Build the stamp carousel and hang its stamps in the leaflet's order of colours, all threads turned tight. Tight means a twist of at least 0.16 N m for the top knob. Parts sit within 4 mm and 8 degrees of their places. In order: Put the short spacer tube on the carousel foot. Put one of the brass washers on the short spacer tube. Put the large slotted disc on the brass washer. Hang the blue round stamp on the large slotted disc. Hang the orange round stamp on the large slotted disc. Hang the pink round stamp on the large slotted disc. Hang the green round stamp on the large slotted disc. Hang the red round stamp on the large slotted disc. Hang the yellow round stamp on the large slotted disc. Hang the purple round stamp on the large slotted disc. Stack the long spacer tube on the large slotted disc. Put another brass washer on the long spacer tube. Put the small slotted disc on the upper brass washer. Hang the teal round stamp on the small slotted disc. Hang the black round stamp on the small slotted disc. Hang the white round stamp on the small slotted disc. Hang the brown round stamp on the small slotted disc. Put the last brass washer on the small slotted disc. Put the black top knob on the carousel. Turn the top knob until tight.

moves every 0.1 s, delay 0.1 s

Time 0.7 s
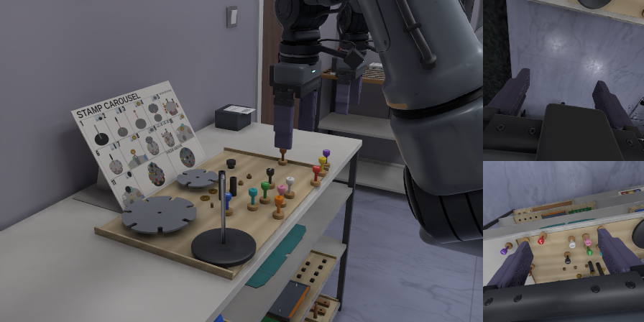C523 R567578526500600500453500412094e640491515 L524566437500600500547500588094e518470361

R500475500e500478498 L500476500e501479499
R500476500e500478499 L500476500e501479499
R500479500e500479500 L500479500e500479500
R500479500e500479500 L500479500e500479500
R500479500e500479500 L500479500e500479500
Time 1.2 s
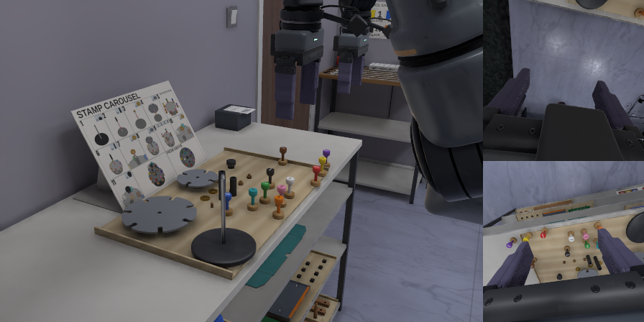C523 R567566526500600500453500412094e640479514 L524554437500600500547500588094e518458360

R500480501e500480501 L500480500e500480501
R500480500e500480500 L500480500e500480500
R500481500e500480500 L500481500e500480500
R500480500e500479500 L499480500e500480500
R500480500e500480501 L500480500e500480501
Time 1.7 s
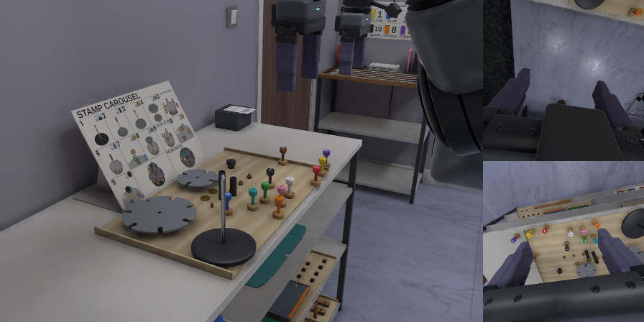C523 R567553526500600500453500412094e640466514 L524541437500600500547500588094e518444360

R500479500e500480500 L500479500e500480500
R500481500e500480500 L500480500e500480500
R500480500e500480500 L500480500e500480500
R500479500e500480500 L500480500e500480500
R500481500e500480500 L500481500e500480501
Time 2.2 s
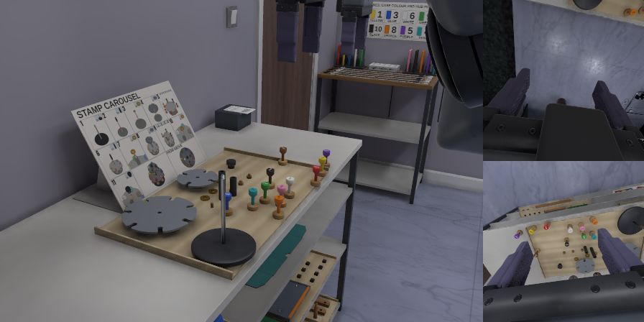C523 R567543526500600500453500412094e640457514 L524531437500600500547500588094e518435360

R500481500e500480500 L500480500e500480500
R500481500e500480500 L500481500e500480500
R500480500e500480500 L500481500e500480500
R500480500e500480500 L500480500e500480500
R500480500e500480500 L500480500e499480500
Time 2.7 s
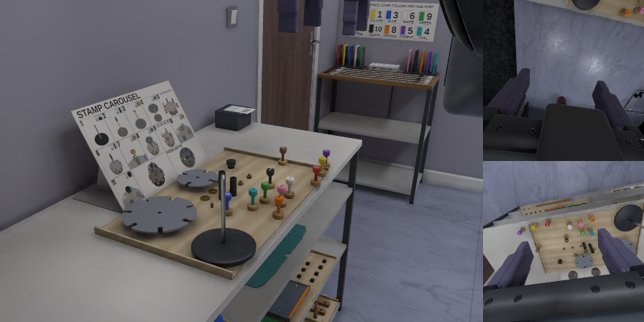C523 R567532526500600500453500412094e640446514 L524520437500600500547500588094e518424360

R500481500e500480501 L500480500e499480501
R500483500e499481502 L500483500e499480502
R500487500e499483502 L500487500e498482503
R500491500e499489501 L500492500e499489502
L500496500
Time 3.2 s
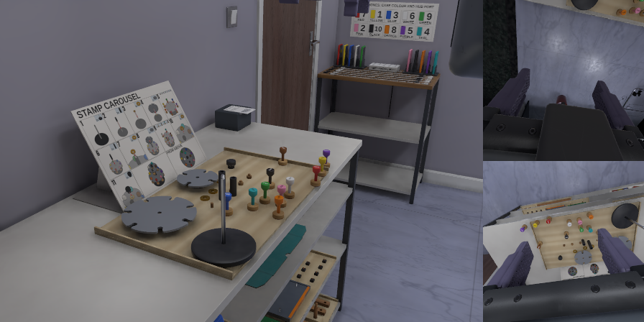C523 R567522526500600500453500412094e640434515 L524510437500600500547500588094e517412361

hold
hold
hold
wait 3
L499500501500498500500
L498501502501495499500
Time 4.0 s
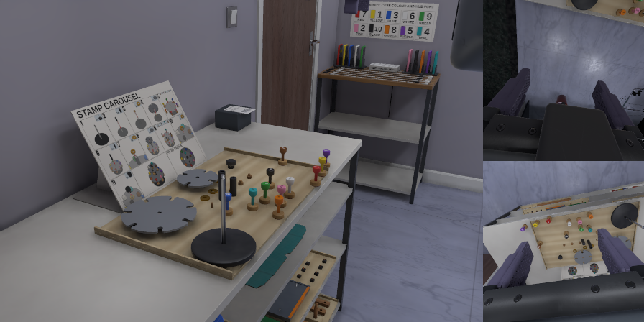C523 R567522526500600500453500412094e640434515 L524510437500600500547500588094e518412361

L497502503501492499500
L496503503501490499500
L495503504502488499500
L494504505503485498500
L493505506503483497500
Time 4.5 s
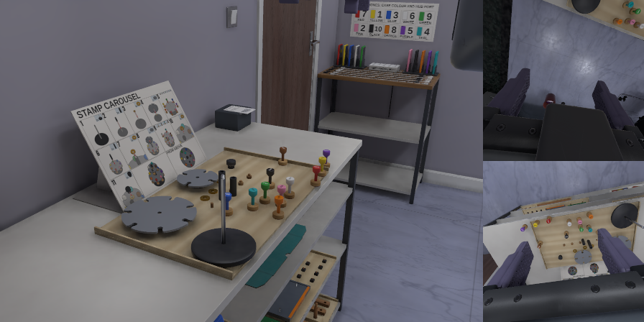C523 R567522526500600500453500412094e640434515 L522511438502600502532497595094e514414361

L492506506502480497500
L491507506502478497500
L490508507503475497500
L488510507502473496500e485510500
L487511507502471495500e484511500
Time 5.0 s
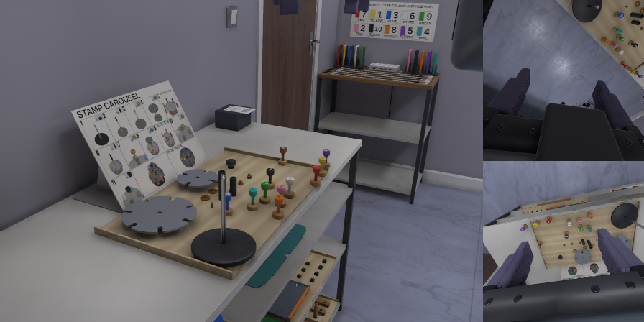C523 R567522526500600500453500412094e640434515 L517515442505599509492492599094e506420361

L486512507502469494500e482514499
L485514507502467494500
L484516506501465493500
L483517505501464493500
L481518504500462493500
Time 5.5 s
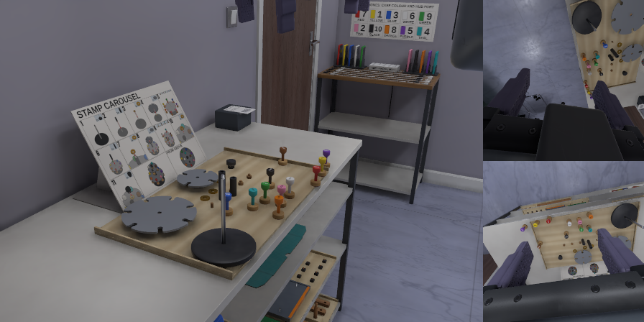C523 R567522526500600500453500412094e640434515 L508523446510598517430495572094e493430361

L481520503500461492500
L480523501499459491500e482522496
L480525500498458491500e483522496
L480526499498458491500e483524496
L480528496498457490500e483526494
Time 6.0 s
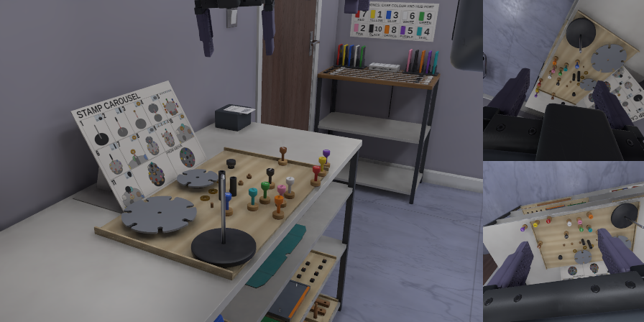C523 R567522526500600500453500412094e640434515 L497535446510597522401510503094e483443359

L479530493497457490500
L480531492496457491500
L481533490496456491500
L482534488496456491500
L483534486496457491500
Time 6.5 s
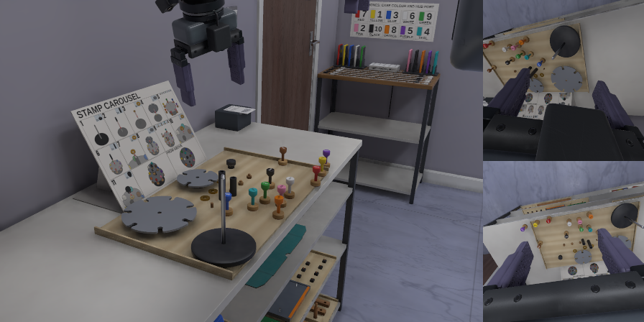C523 R567522526500600500453500412094e640434515 L487551443509597524428523434094e476456356

L484535484495458492500e491525493
L486535481494459493500e493523493
L487535480495460493500e494525493
L489535479495461494500
L490534478495462494500
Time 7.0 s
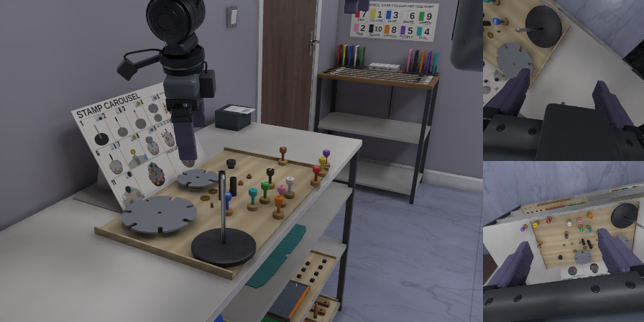C523 R567522526500600500453500412094e640434515 L478572432506598520509520402094e471473351

L492533477495463495500
L493531476494465496500
L495530477495468497500
L496528477495470497500
L497526476495471498500e499515493
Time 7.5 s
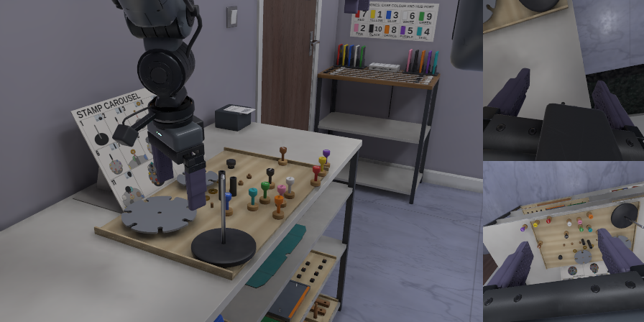C523 R567522526500600500453500412094e640434515 L475588421503599514565509424094e470484346

L498524477495473499500
L499522479496476499500
L499520480496478499500
L500518481496480499500
L500515484497483500500
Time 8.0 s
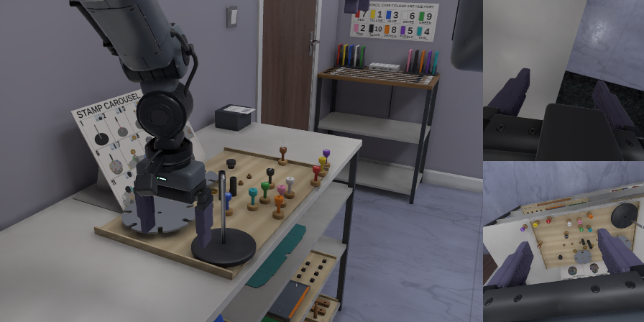C523 R567522526500600500453500412094e640434515 L474601408501600506593501464094e470493342

L501513486497486500500
L501510488497489500500
L501508491498492500500
L500505494499494500500
L500503496499496500500
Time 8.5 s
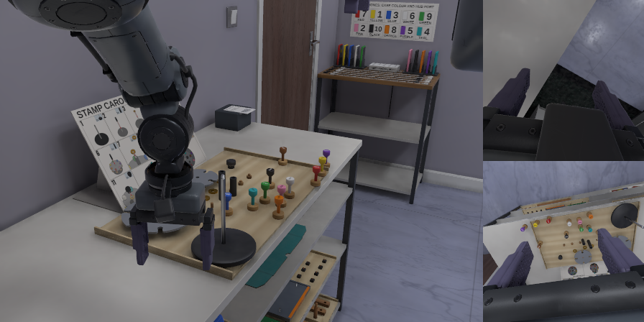C523 R567522526500600500453500412094e640434515 L474608401500600500600500490094e470498339

hold
hold
L500500500
B504497502
B514492506
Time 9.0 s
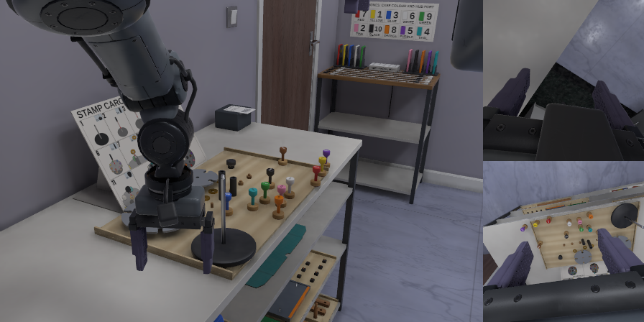C523 R567522527500600500453500412094e639434516 L474609400500600500600500493094e470498340

B525485510
B536478514
B544473518
B550470521
B553469522
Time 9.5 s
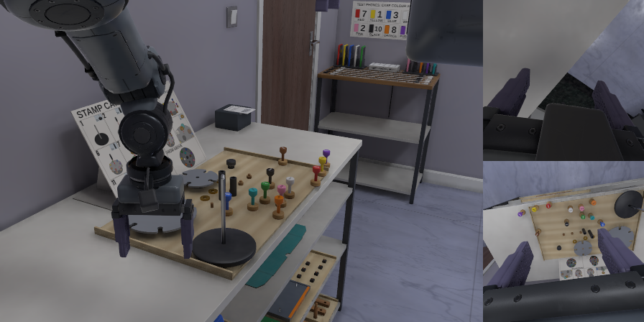C523 R550522543500600500457500410094e625434532 L464609412500600500600500498094e464498349

B553469522
B551470521
B546473519
B539477516
B530482512
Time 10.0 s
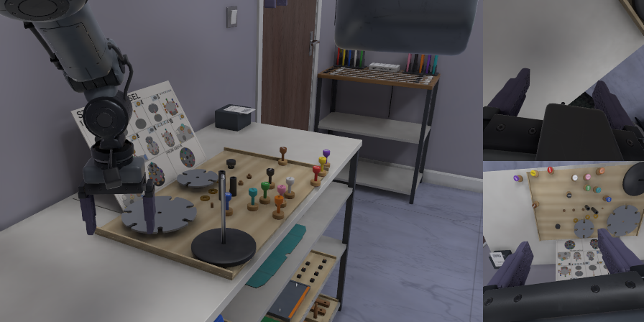C523 R521521566500600500465500406094e597434562 L445609429500600500600500506094e451498366

B519488508
B508495503
hold
hold
hold
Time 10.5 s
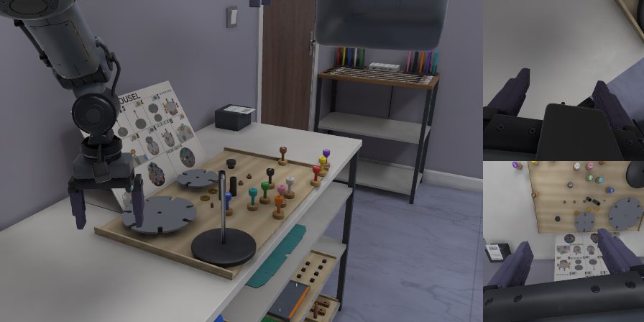C523 R514522571500600500466500406094e587434571 L441609432500600500600500507094e446498372

hold
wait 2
R500501501500499500500
R500502502500498501500
R500503503499496501500
R501504503499494502500
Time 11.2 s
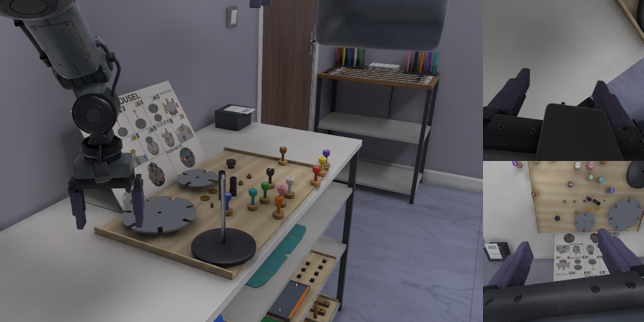C523 R514522572499600499470499405094e588435571 L441609433500600500600500507094e446498372

R501506505499493502500
R501507506499491503500
R500509507499489504500e508507503
R501511507498488504500e508508503
R501512508499487504500e509510504
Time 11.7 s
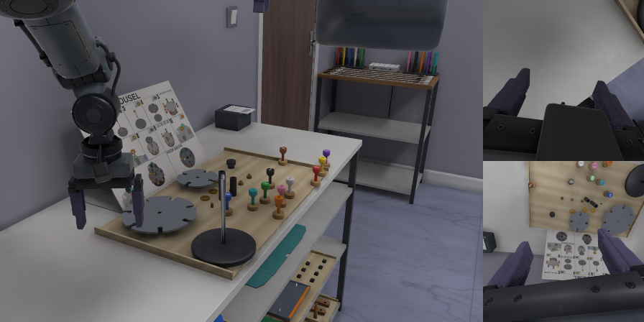C523 R514526575494600497485496401094e591438573 L441609433500600500600500507094e446498372

R500514508499485505500e510513506
R500516507499483506500
R500518507500481507500
R500519506500480507500
R499521505500479508500e510520507
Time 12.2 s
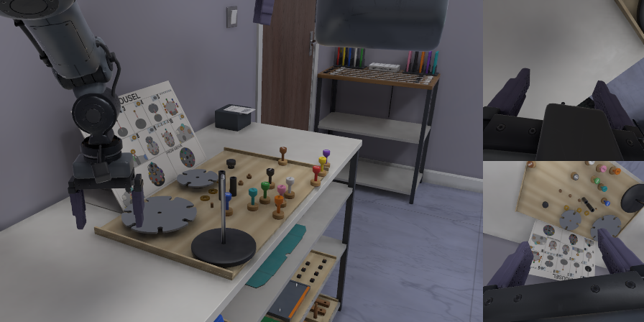C523 R514535579485599491518494402094e596446576 L441609433500600500600500507094e446498372

R497523505501478509500e510523508
R497525503502477509500e509523507
R496526501503476509500e507523507
R495528499504475510500e506524507
R494529497505474510500e504524507
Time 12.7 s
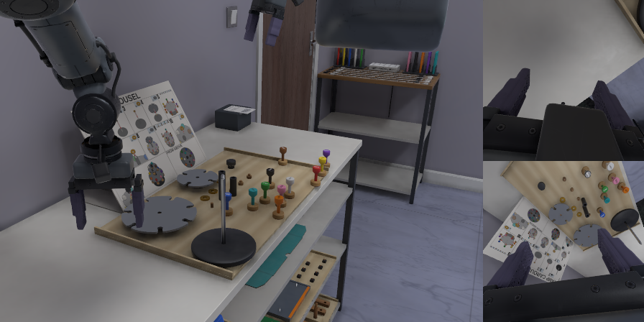C523 R512549581474595485559503419094e601457580 L441609433500600500600500507094e446498372

R493530494506473510500e502525507
R492530492506472510500e501524507
R491530490507472511500e499524506
R490531489508472511500e499525507
R489531486509471511500e495526507
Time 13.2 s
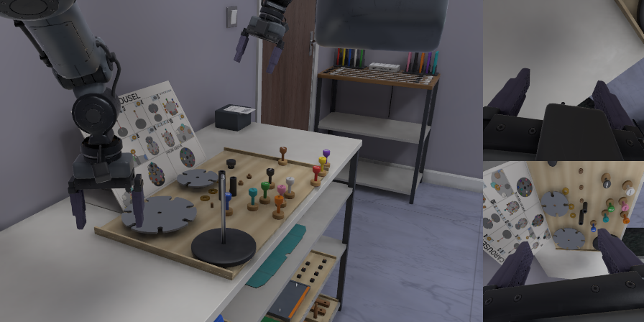C523 R508565577465591479589525461094e602471584 L441609433500600500600500507094e446498372

R489530484510471511500e494523506
R490530482511471510500e493523506
R489529482512471510500e488521505
R489528481512470510500e487520506
R491526480512470510500e487518504
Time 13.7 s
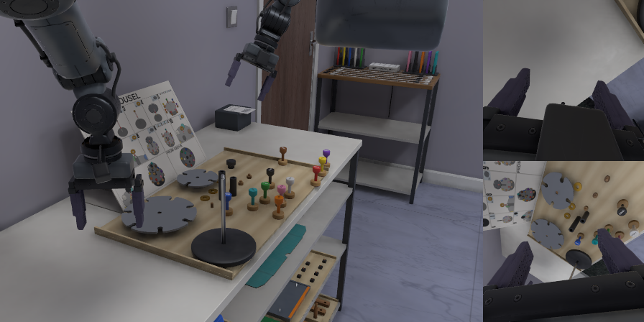C523 R502582567460588476587545519094e597485588 L441609433500600500600500507094e446498372

R491525480512471510500
R492524480513472509500
R492523480513472509500e484514503 Le499500500
R493521481513472508500e483512504
R494519484514473508500e483510503
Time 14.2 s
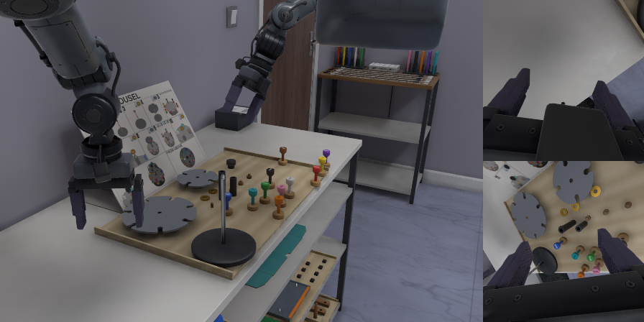C523 R497595556458587474553547571094e589494590 L441609432500600500600500507094e446498372

R497519484513474507500e485510502
R498517486513475506500e484507502
R498516488513477506500e485505502
R498514489512478506500e485505501
R500513490511479505500e486503501
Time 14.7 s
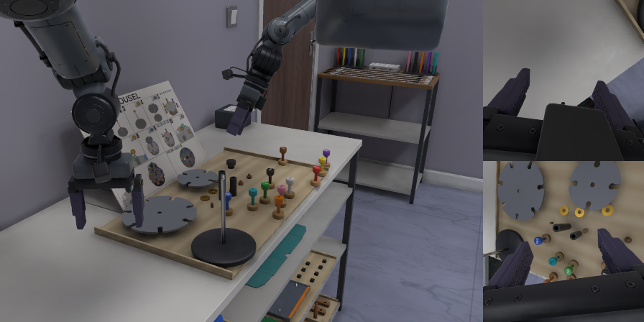C523 R495605548459588476507529595094e580499591 L441609433500600500600500507094e446498372

R500512493511481504500e486502501
R500510495510482503500e488502501
R501509496509484503500e489502500
R501508497508486503500e491499501
R501506498507488502500
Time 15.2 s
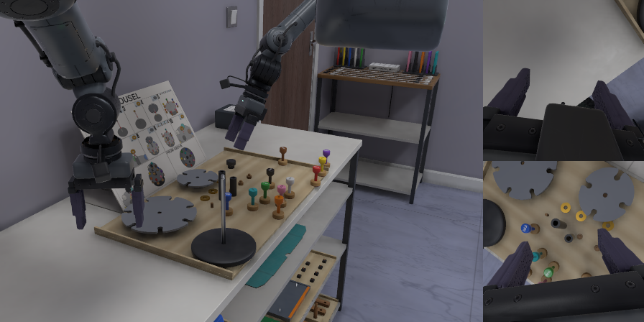C523 R496611545461590479472510596094e573500591 L441609433500600500600500507094e446498372

R501505498506490501500
R501504498504492501500
R500503499503494501500
R500502500502496501500
Re496498500
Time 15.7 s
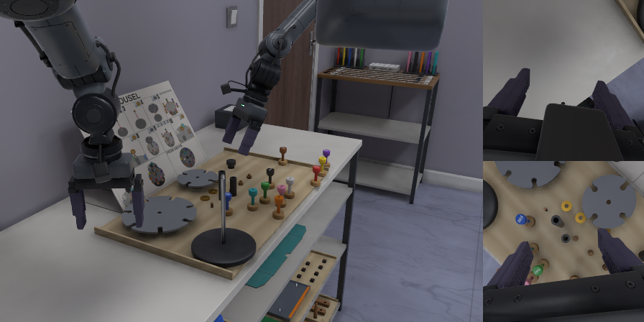C523 R496613544462590481457501590094e570501591 L441609433500600500600500507094e446498372

hold
hold
hold
hold
hold
R501505500500500500460
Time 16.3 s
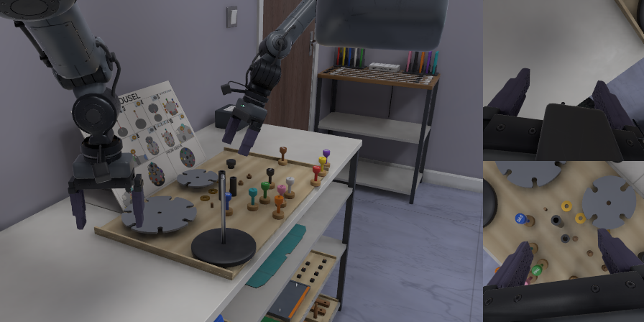C523 R496613544462590481456500590094e569500591 L441609433500600500600500507094e446498372

R501511499500500500460
R500515499500500500460
R500516500
R500517500
R500518500501500500460
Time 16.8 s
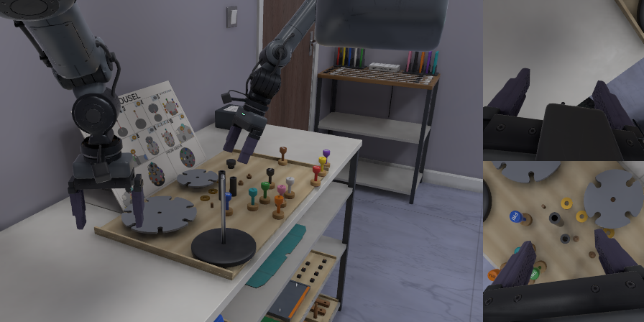C523 R496620544462590481456500590079e566503591 L441609433500600500600500507094e446498372

R500518499501500500466
R501518499
R501518500
R500518500
R500519500e496513496
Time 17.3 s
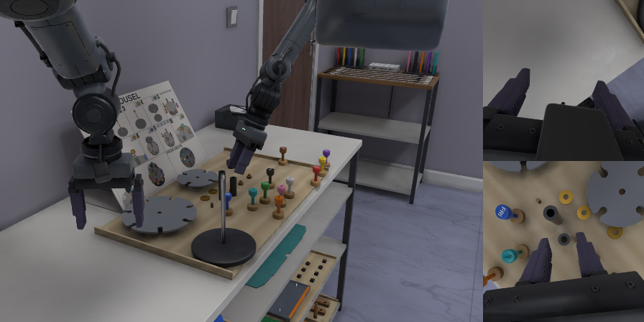C523 R496630544462591482456500590037e561509589 L441609433500600500600500507094e446498372

R501520499e497515495
R501518500
R499513500
R500507500
hold
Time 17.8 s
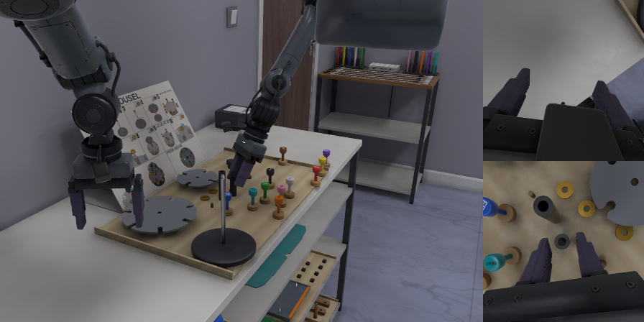C523 R496639544462591482456500590037e558515587 L441609433500600500600500507094e446498372

hold
hold
R500500500500500500463
hold
hold
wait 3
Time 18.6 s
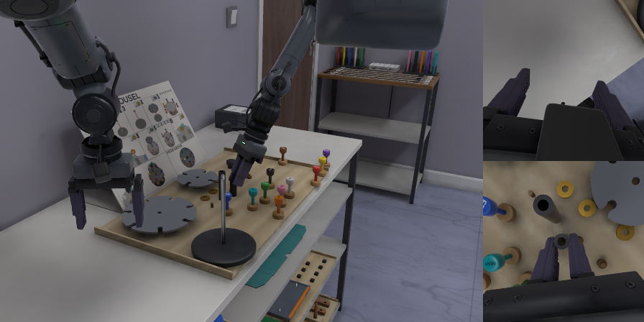C523 R496640544462591482456500590019e558516587 L441609433500600500600500507094e446498372

hold
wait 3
R500493501
R500485501
R500472500
R500460499
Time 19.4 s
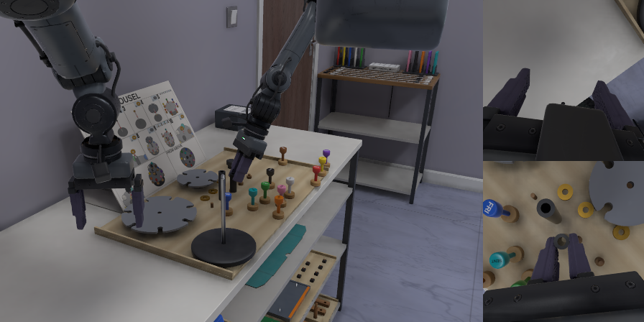C523 R496633544462591482456500590018e561512588 L441609433500600500600500507094e446498372

R500453494
R499452486
R499455475499499500500
R499458467499498500500
R499461463500498499500e491491502
